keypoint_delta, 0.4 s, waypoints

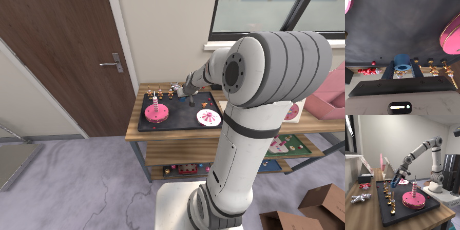R 64 447 608, -17 81 56, -96 -1 -29, 41. Base. Camera 518, 0 71 71, 100 0 0

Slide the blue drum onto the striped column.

R403383444492499498508500502 B500500500
